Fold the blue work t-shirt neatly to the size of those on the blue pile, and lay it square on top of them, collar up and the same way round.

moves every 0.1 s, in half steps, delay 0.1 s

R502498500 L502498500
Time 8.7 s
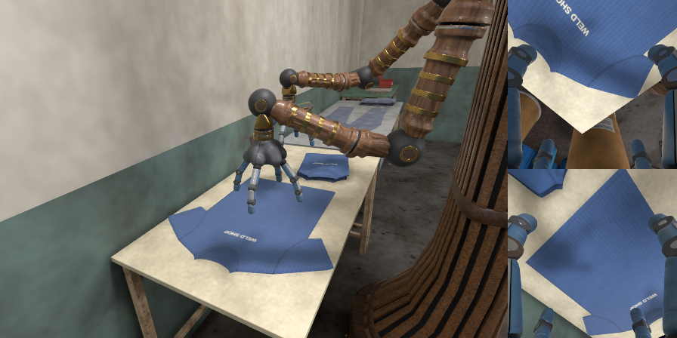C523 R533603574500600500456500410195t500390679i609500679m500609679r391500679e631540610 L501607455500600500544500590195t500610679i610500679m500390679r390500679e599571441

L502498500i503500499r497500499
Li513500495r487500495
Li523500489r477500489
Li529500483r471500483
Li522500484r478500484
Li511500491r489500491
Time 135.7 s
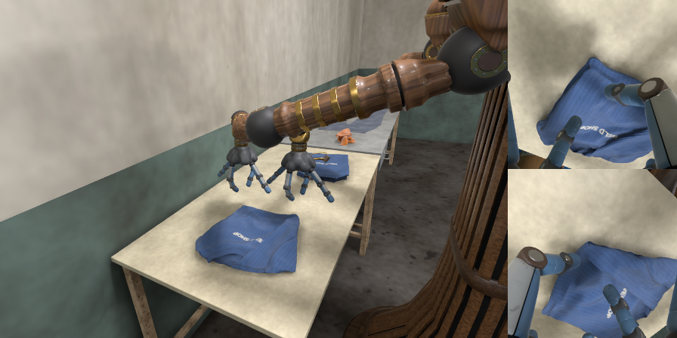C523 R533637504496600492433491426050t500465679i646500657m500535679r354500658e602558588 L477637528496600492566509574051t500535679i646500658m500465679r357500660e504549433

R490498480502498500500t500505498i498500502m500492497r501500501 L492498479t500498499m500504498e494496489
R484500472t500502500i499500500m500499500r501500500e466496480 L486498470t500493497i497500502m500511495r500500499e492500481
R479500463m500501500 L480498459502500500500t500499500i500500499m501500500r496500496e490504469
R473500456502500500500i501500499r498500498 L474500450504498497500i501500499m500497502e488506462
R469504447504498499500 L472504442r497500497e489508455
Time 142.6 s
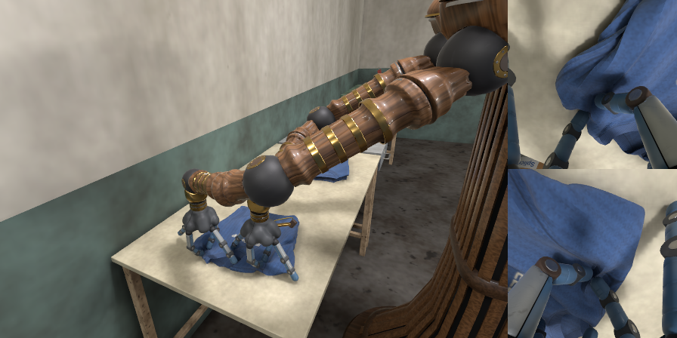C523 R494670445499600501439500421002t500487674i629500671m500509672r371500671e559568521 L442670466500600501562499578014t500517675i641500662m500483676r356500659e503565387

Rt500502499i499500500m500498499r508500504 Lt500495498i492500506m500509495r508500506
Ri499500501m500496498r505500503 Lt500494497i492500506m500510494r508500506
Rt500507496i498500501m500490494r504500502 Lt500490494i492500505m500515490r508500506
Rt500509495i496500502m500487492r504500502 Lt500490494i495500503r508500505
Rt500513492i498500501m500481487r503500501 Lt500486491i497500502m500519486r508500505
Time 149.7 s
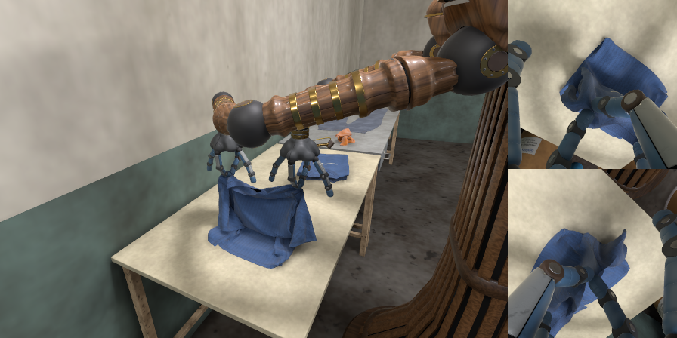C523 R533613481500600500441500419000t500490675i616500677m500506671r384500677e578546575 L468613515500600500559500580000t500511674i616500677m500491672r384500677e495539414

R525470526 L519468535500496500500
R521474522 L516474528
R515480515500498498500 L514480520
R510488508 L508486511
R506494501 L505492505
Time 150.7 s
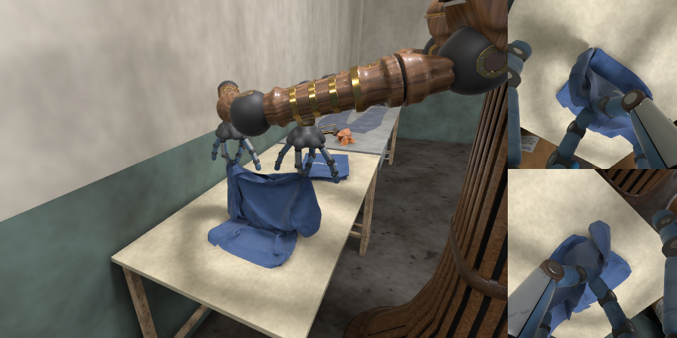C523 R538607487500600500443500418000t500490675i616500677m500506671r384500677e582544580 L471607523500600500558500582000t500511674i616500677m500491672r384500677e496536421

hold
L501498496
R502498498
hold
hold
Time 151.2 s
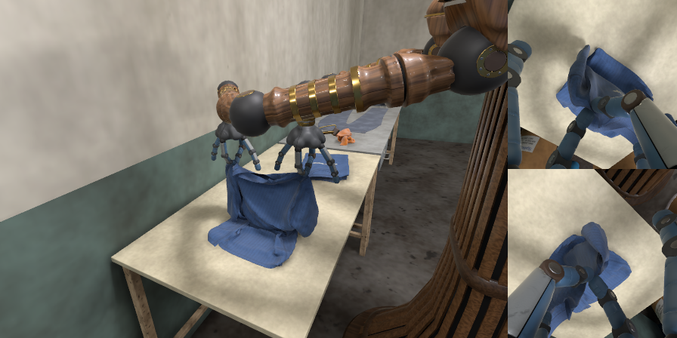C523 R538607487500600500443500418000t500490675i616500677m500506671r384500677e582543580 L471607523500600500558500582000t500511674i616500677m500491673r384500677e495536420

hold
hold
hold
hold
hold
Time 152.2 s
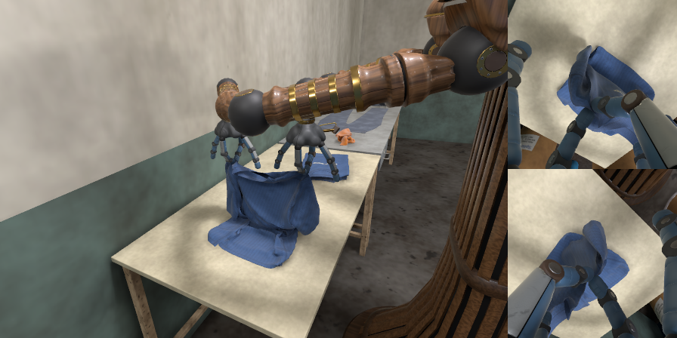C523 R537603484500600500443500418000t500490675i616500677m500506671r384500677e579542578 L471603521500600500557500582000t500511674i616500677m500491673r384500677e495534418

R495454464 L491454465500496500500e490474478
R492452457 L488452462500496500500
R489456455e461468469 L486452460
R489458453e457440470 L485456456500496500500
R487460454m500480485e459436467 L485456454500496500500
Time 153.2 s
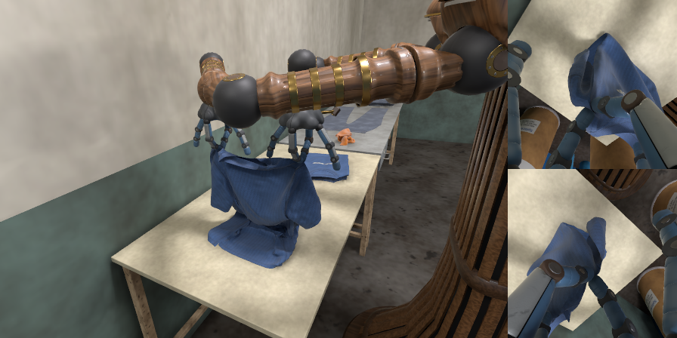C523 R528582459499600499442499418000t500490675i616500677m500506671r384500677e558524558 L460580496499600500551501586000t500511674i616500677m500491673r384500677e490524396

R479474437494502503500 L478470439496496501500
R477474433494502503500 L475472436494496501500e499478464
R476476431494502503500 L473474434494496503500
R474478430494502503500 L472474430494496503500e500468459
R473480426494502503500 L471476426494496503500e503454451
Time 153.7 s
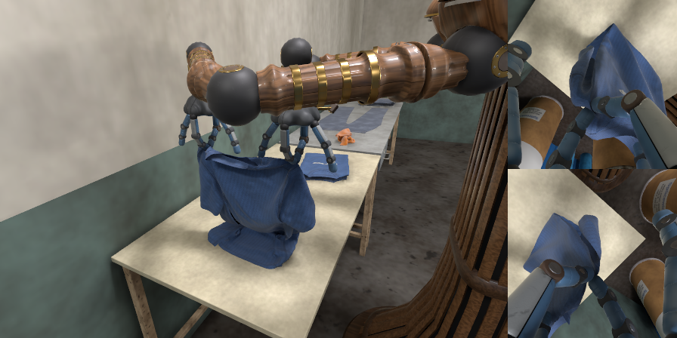C523 R521576439498600495441495420000t500490675i616500677m500506671r384500677e550521542 L452573477497600496547505588000t500511674i616500677m500491673r384500677e490518383

R471482424494502503500 L469476425496496503500e505462450
R471486426495502505500 L469480427496496501500e506484458
R475488436 L475486436496498501500e504490469
R480490449496502503500 L480488451496498503500
R488494468 L488492468
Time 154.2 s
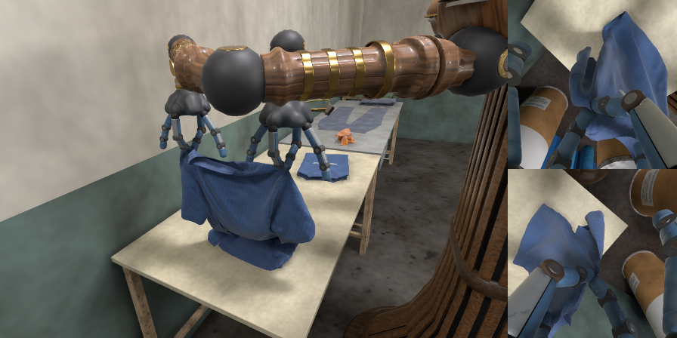C523 R512572420496600492439491421000t500490675i616500677m500506671r384500677e545518524 L443569458495600493545509589000t500511674i616500677m500491673r384500677e491511370

R495496483 L495494483498498500500
R501496494
R504498499498500502500e500496502 L502496500
R504498501
hold
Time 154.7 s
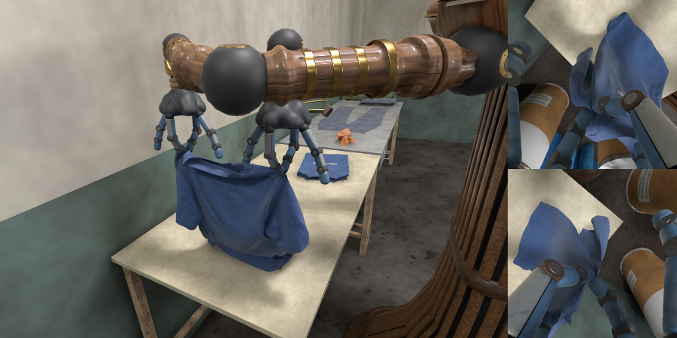C523 R511572417495599491439490421000t500490675i616500677m500506671r384500677e544517522 L442569456495600492544509589000t500511674i616500677m500491673r384500677e491511368

L504498501
hold
L505498503
R505498503 L505496505
hold
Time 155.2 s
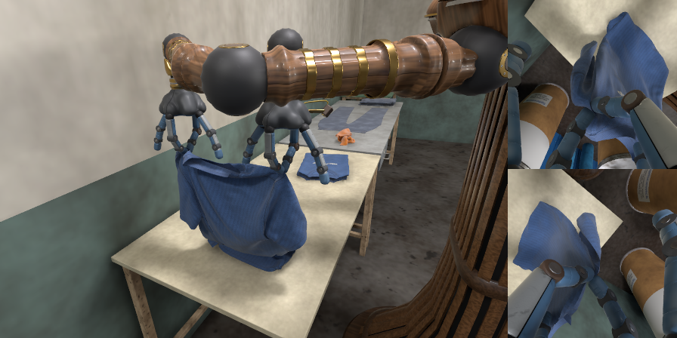C523 R511572417495599491439490421000t500490675i616500677m500506671r384500677e544518522 L442569456495600492544509589000t500511674i616500677m500491673r384500677e491511369

hold
hold
hold
R504494501 L504494499
R504486501e500492498 L504488501e499492506
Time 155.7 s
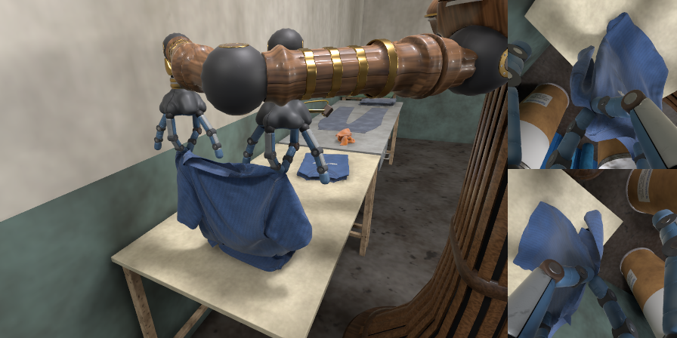C523 R511572418495599491439490421000t500490675i616500677m500506671r384500677e544517522 L442568456495600492544509589000t500511674i616500677m500491673r384500677e491511369

R504478501e500482498 L504478501e498482509
R504470501e500472498 L504468501e498474509
R504464501e500468498 L504462501e497470507
R504456501e500464498 L504456501e498464509
R504452501e500462498 L504452501e498462509
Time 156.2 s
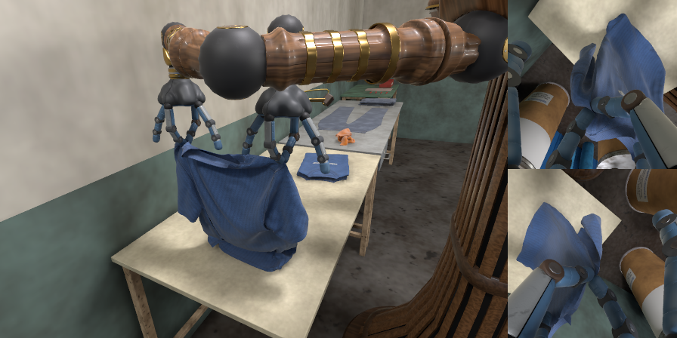C523 R511563418495599491439490421000t500490675i616500677m500506671r384500677e544509522 L442560456495600492544509589000t500511674i616500677m500491673r384500677e491502369

R504454501e500462498 L504452501e498462509
R502458502e500464498 L504458501e498464509
R502462502e500466498 L504464501e498468509
R504464501e500468498 L502466502e498470509
R504466501e500468498 L502464502e497468507
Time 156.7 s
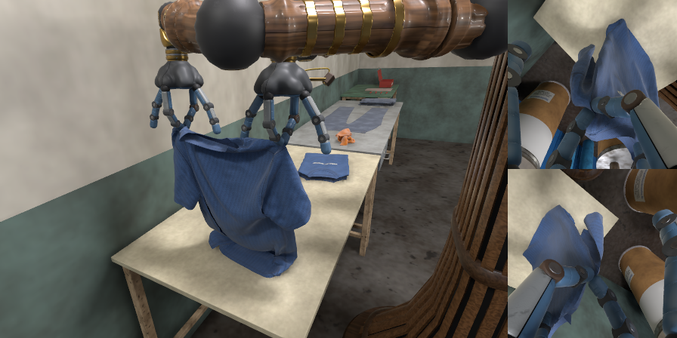C523 R511552418495599491439490421000t500490675i616500677m500506671r384500677e544498522 L442549456495600492544509589000t500511674i616500677m500491673r384500677e491492369

R504462501e500466498 L504460501e497464507
R504460501e500464498 L504458501e499464506
R504464501e500468498 L504464501e499470506
R504468501e500472498 L504468501e497472507
R502462502e500468498 L504462501e497468507
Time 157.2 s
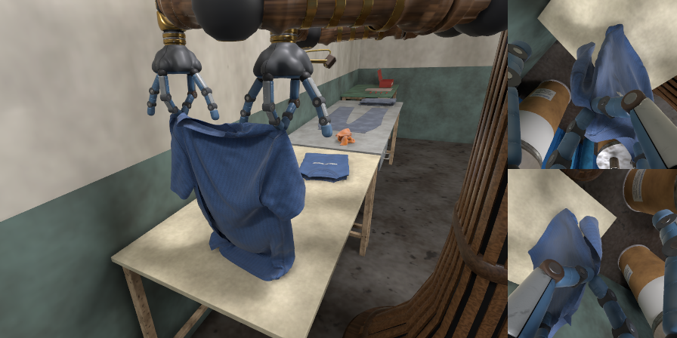C523 R511542418495599491439490421000t500490675i616500677m500506671r384500677e544489522 L442539456495600492544509589000t500511674i616500677m500491673r384500677e491482369

R502460502e500464498 L504458501e497466507
R504460501e500464498 L504458501e497464507
R506458501e500462498 L504458501e498462509
R506458501e500462498 L504458501e498462509
R504460501e500464498 L504460501e497464507
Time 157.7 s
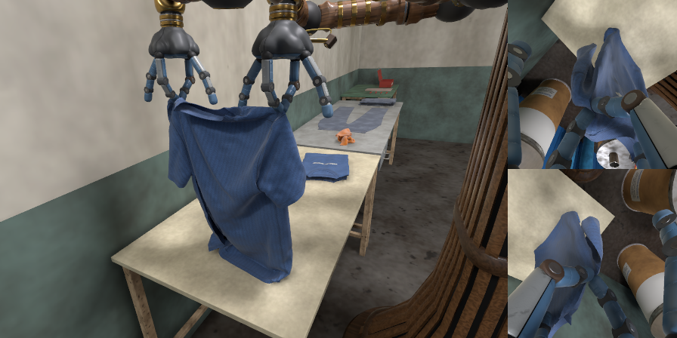C523 R511531417495599491439490421000t500490675i616500677m500506671r384500677e544478522 L442528456495600492544509589000t500511674i616500677m500491673r384500677e491471369

R502460502e500464498 L504458501e497464507
R502458502e500462498 L504456501e498462509
R504460501e500464498 L504460501e498464509
R506460501e500466498 L504460501e498466509
R504464501e500468498 L504462501e498468509
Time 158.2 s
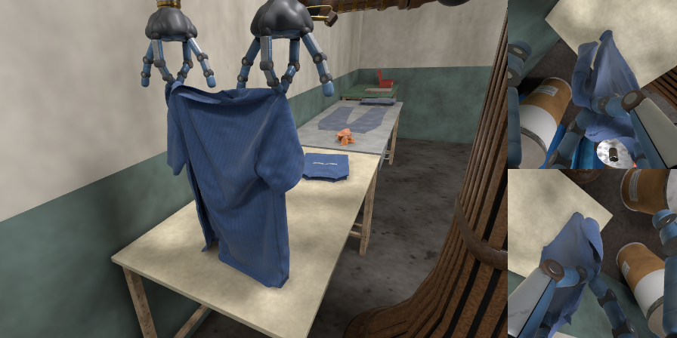C523 R511520417495599491439490421000t500490675i616500677m500506671r384500677e544467522 L442517456495600492544509589000t500511674i616500677m500491673r384500677e491460369

R504464501e500468498 L504462501e498468509
R504464501e500468498 L504464501e498468509
R504464501e500468498 L504464501e498470509
R504466501e500470498 L504464501e498470509
R504468501e500472498 L504466501e498472509
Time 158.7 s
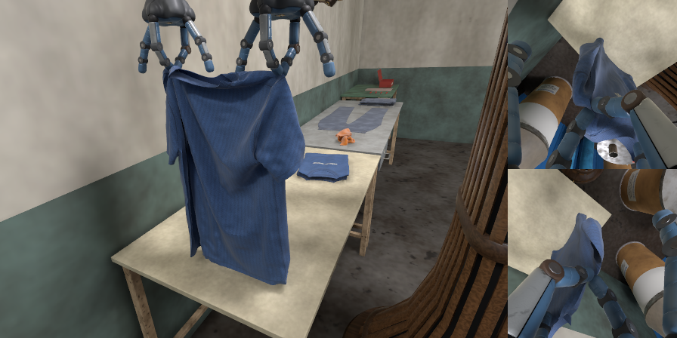C523 R511511417495599491439490421000t500490674i616500677m500506671r384500677e544458522 L442508456495600492544509589000t500511674i616500677m500491673r384500677e491451369

R504468501e500472498 L504468501e498474509
R504468501e500472498 L504468501e498474509
R504470501e500474498 L504470501e497472507
R505478503e502476498 L504476501e497474507
R505486503e500482498 L504486501e495486507
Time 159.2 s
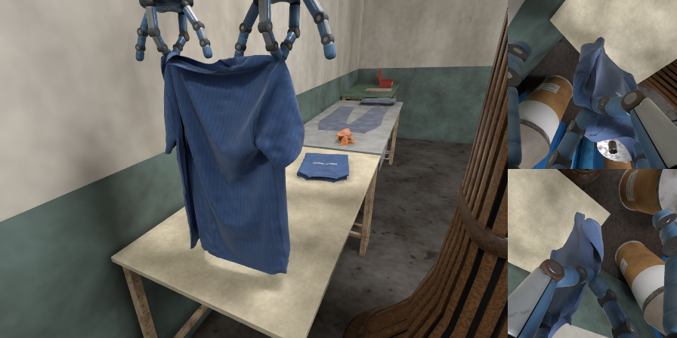C523 R511504418495599491439490421000t500490674i616500677m500506671r384500677e544450522 L442500456495600492544509589000t500511674i616500677m500491673r384500677e491443368

Re500494498
R504498501
hold
hold
hold
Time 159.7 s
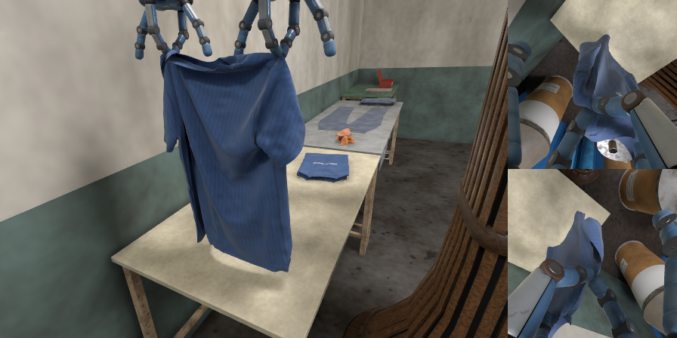C523 R511503418495599491439490421000t500490675i616500677m500506671r384500677e544449523 L442500456495600492544509589000t500511674i616500677m500491673r384500677e491442368

hold
hold
hold
hold
hold
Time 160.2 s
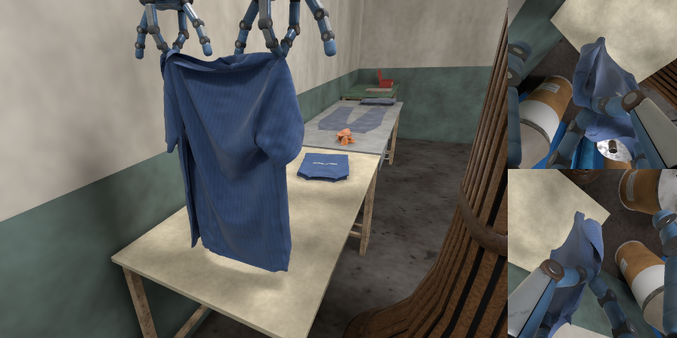C523 R511503418495599491439490421000t500490675i616500677m500506671r384500677e544449523 L442500456495600492544509589000t500511674i616500677m500491673r384500677e491442368

hold
hold
hold
hold
hold
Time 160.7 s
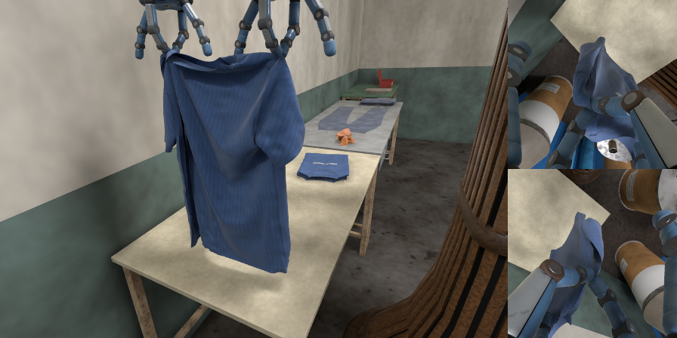C523 R511503418495599491439490421000t500490675i616500677m500506671r384500677e544449523 L442500456495600492544509589000t500511674i616500677m500491673r384500677e491442368

hold
hold
hold
hold
hold
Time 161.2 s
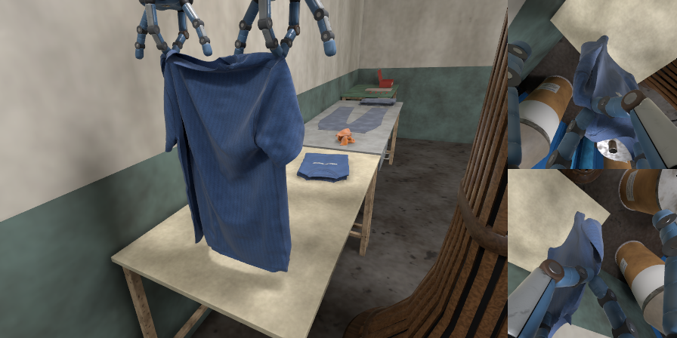C523 R511503418495599491439490421000t500490675i616500677m500506671r384500677e544449523 L442500456495600492544509589000t500511674i616500677m500491673r384500677e491442368

hold
hold
hold
hold
hold
hold
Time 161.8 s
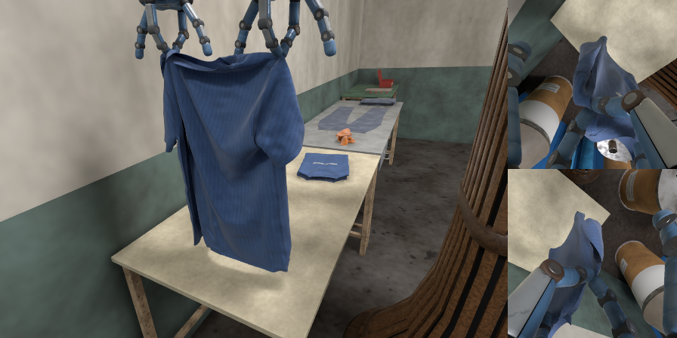C523 R511503418495599491439490421000t500490675i616500677m500506671r384500677e544449523 L442500456495600492544509589000t500511674i616500677m500491673r384500677e491442368

hold
hold
hold
hold
hold
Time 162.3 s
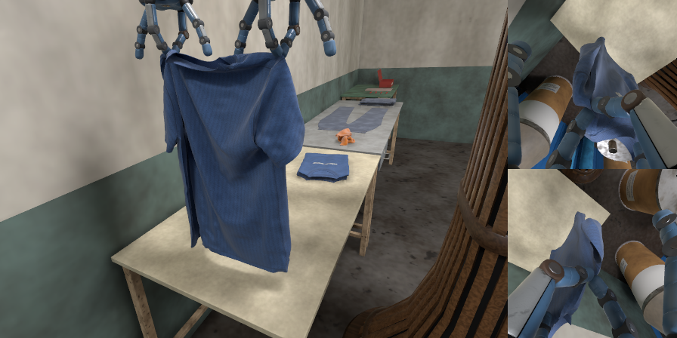C523 R511503418495599491439490421000t500490675i616500677m500506671r384500677e544449523 L442500456495600492544509589000t500511674i616500677m500491673r384500677e491442368

hold
hold
hold
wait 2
B500502500
B500508500
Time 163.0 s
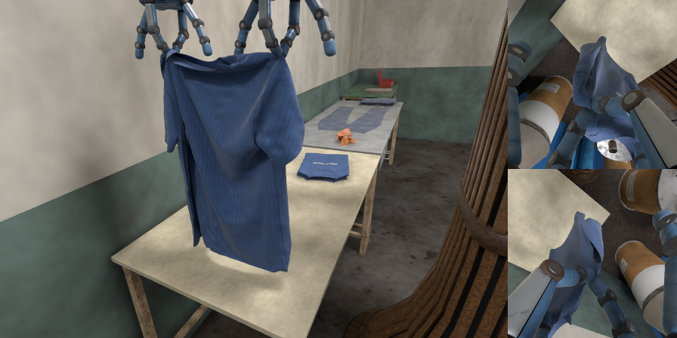C523 R511503417495599491439490421000t500490674i616500677m500506671r384500677e544449522 L442500456495600492544509589000t500511674i616500677m500491673r384500677e491442368

B501518500
B501528500
B502536500
B502541501
B502542501
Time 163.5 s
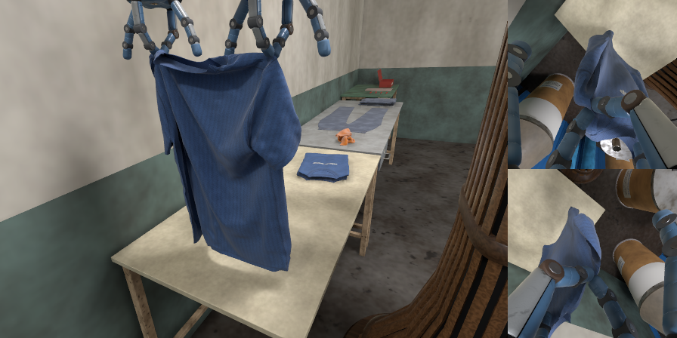C523 R503503403495599491439490421000t500490675i616500677m500506671r384500677e536449508 L434500442495600492544510589000t500511674i616500677m500491673r384500677e484442354

B502539500
B501534500
B501526500
B501515500
hold
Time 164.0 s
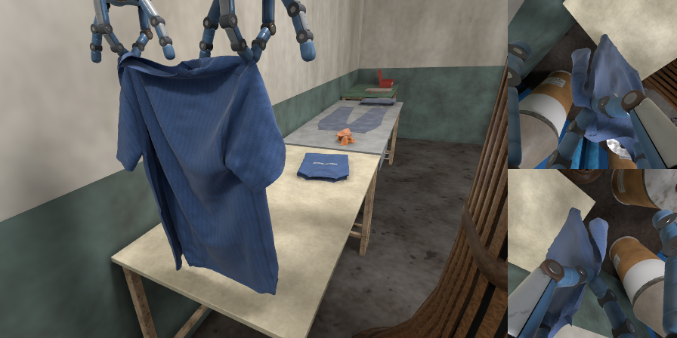C523 R495503388495600492439490421000t500490675i616500677m500506671r384500677e528449495 L426500426495600492544509590000t500511674i616500677m500491673r384500677e476442340

hold
hold
hold
hold
hold
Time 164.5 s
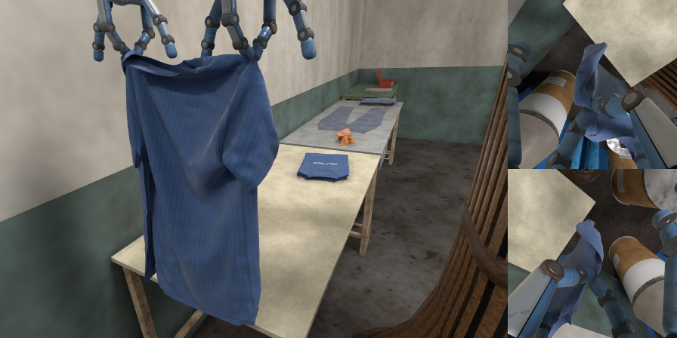C523 R496503389495599491439490421000t500490675i616500677m500506671r384500677e528449493 L427500427495600492544510589000t500511674i616500677m500491673r384500677e476442339

hold
hold
hold
hold
L507498503
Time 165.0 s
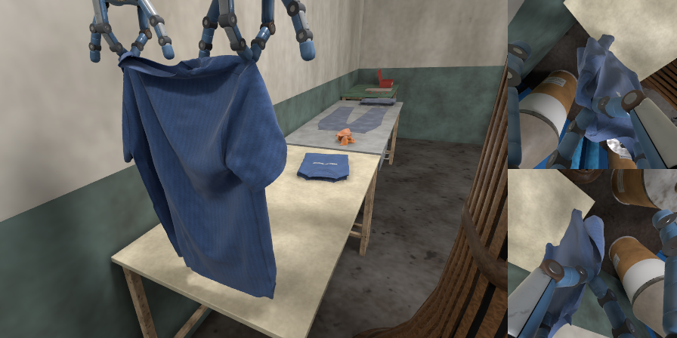C523 R495503389495599491439490421000t500490675i616500677m500506671r384500677e528449494 L426500427495600492544509590000t500511674i616500677m500491673r384500677e476442339

R504500499 L504500499
R504504497 L502504498
R502510500 L502508500
R503516504 L503516504
R504524509498498500500 L504524509498500502500
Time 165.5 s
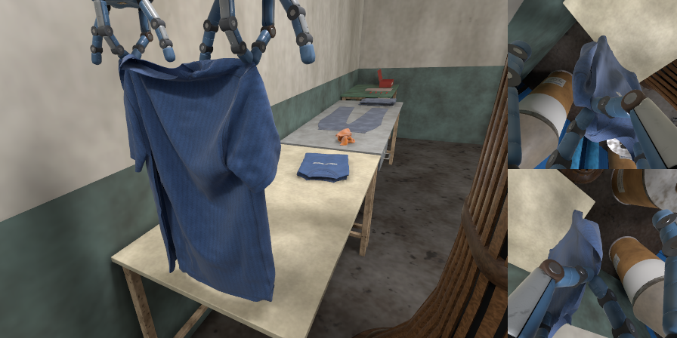C523 R495506388495599491439490421000t500490675i616500677m500506671r384500677e528450494 L426503426495600492544509590000t500511674i616500677m500491673r384500677e476444339

R505530513 L507530513
R506534519498498502500 L510534519496500501500
R508536521498498502500 L510536520
R513534524498498502500e509522527 L513534524498500502500e495512525
R517532527498498500500e510518533 L518530529498500502500
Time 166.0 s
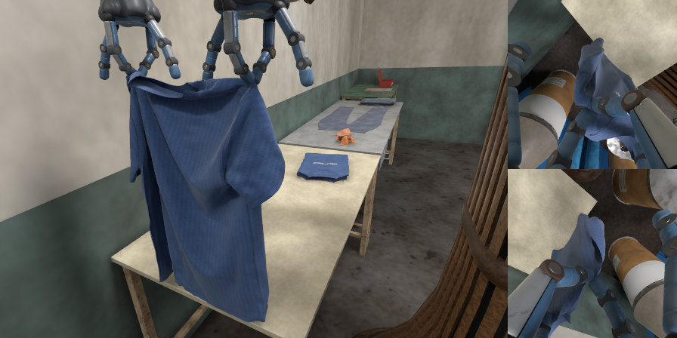C523 R496516393494599490441488420000t500490675i616500677m500506671r384500677e530457500 L427513431494599489543512589000t500511674i616500677m500491673r384500677e475448344

R521524537 L523522536498500502500
R527520546498500500500 L527518546498500502500
R531516553 L531516553
R534514559498500500500 L533514557498500500500
R534514559498500500500e528514562 L534514559e496504556
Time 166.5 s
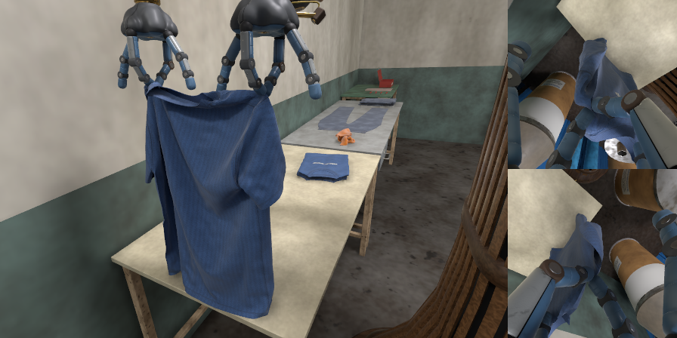C523 R503522406493599488442486420000t500490674i616500677m500506671r384500677e536463514 L434519444493599488543514589000t500511674i616500677m500491673r384500677e474452354

R534516559498500500500e530510559 L534514561498500502500
R533518557 L535516556
R533522553498500500500 L535522552
R530526549 L530524549498500502500
R530530549 L528528550
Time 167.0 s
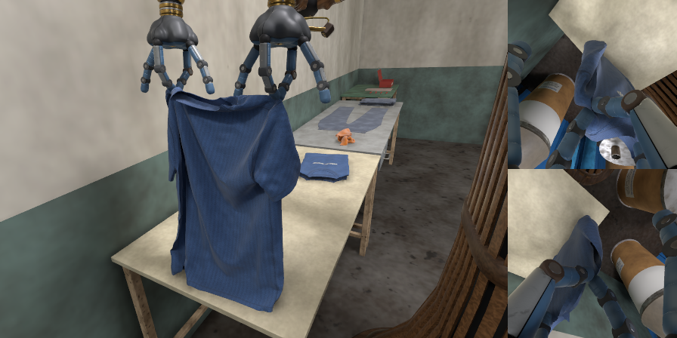C523 R511528421492599485442483420000t500490674i616500677m500506671r384500677e546468530 L442525459492599486543516589000t500511674i616500677m500491673r384500677e474455368

R530534549500500500500 L530534549e505516556
R528540550 L529540547498502500500e507516556
R529542547498500500500e544522547 L529540547e509522555
R529544545 L529544547500500502500e511528555
R528546548 L528544548e512524553
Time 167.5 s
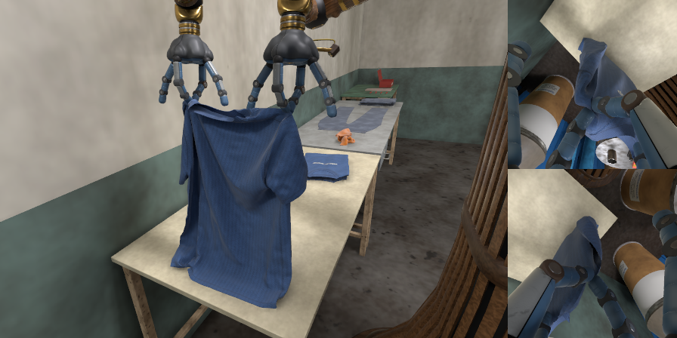C523 R518539434491598484442482421000t500490674i616500677m500506671r384500677e558474543 L449536472492598484543518588000t500511674i616500677m500491673r384500677e476460381

R529548545500500500500 L529546545500500502500
R527548546498500500500 L527546544498500502500
R527546546 L527546546
R527546546 L530546547
R527544546500500502500 L529544545e521520557
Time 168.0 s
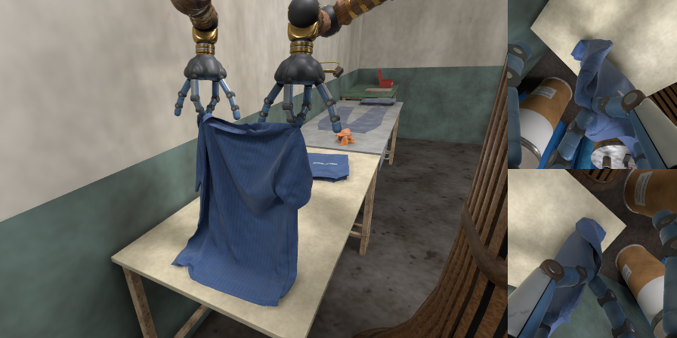C523 R525553447491598483442481421000t500490674i616500677m500506671r384500677e573482554 L456550486491598483543519588000t500511674i616500677m500491673r384500677e481467395

R529544545 L529542543500500502500
R529544543500500500500e553508533 L527542544
R527544544e551506531 L527544544500502502500
R525544546500500500500e555508530 L527544544
R527546546e556508528 L529546543
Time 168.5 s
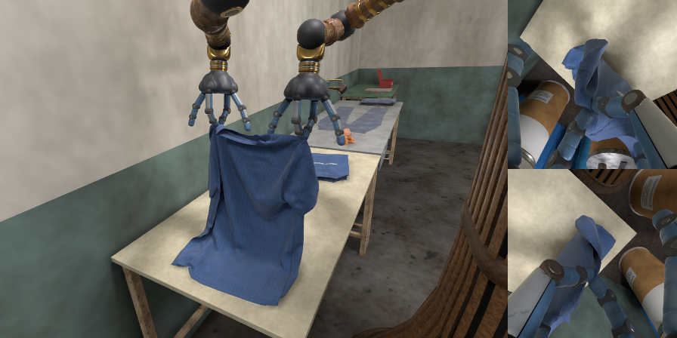C523 R532566461490598482442480421000t500490674i616500677m500506671r384500677e589485563 L464563499491598482543520588000t500511674i616500677m500491673r384500677e488473410

R527546544500500500500e554506524 L527544544500500502500
R526544540e549504521 L526542540
R524540538 L524538538
R521534533500500500500 L520532531
R517530525 L519528525
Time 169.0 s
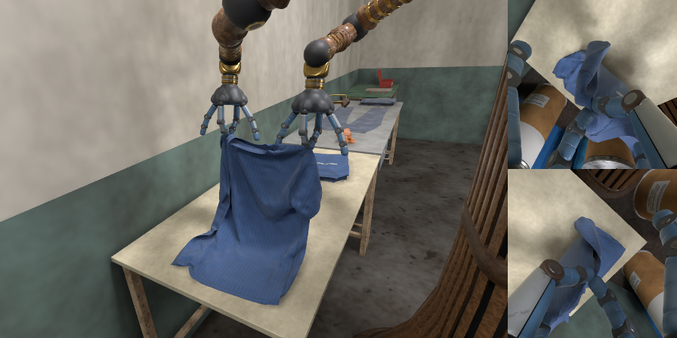C523 R539578473490598482442479421000t500490674i616500677m500505671r384500677e603487569 L470575511490598481543521588000t500511674i616500677m500491673r384500677e499478424

R514524520 L514524520
R511518516 L511516514
R509512513 L508510511
R507508507 L507506507
R504504501
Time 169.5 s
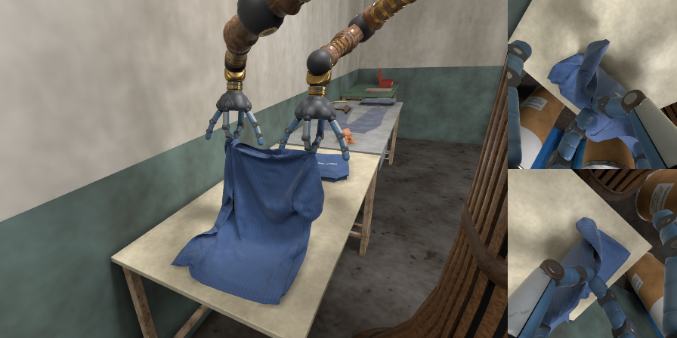C523 R542583477490598482442479421000t500490674i616500677m500505671r384500677e609487570 L473580516490598482543521588000t500511674i616500677m500491673r384500677e504481431

L504500497
hold
hold
hold
hold
